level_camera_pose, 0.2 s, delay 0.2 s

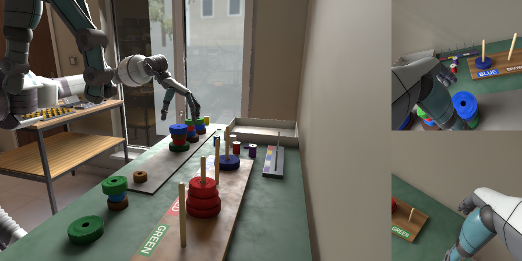R -174 32 315, 0 100 0, 94 0 -34, 119, tips 21 -14 152, 30 130 154, 6 130 155. L -73 250 1023, -5 94 -33, -99 0 13, 108, tips 21 6 153, 30 -122 155, 6 -123 155. Base. Camera 1246, 0 29 96, 100 1 0
R456508329500600500594500466119t500500500i500500500m500500500 L482562506495594467401500513108t500500500i500500500m500500500 B500500500

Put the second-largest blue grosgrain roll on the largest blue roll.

L481571502495594467401500513081t500485500i500515500m500515500
